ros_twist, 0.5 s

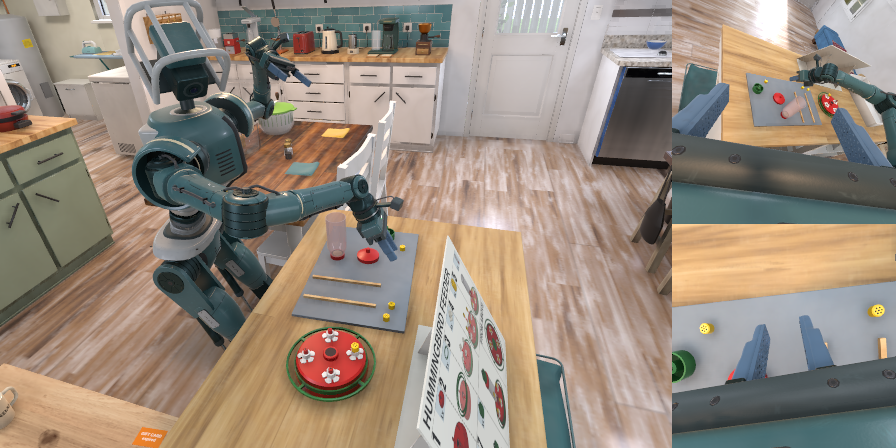R 593 -208 92, 48 -4 -88, -6 -100 1, 33. L 293 244 440, 71 -59 -38, -49 -80 34, 110. Base. Camera 542 -1076 718, -9 84 -53, 100 8 -4

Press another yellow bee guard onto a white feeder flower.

right_twist: {linear: {x: 0.061, y: 0.200, z: -0.042}, angular: {x: 0.00, y: 0.02, z: 0.33}}
right_gripper: {position: 0.033}
left_twist: {linear: {x: 0.000, y: 0.000, z: 0.000}, angular: {x: 0.00, y: 0.00, z: 0.00}}
left_gripper: {position: 0.110}
cmd_vel: {linear: {x: 0.000, y: 0.000}, angular: {z: 0.000}}
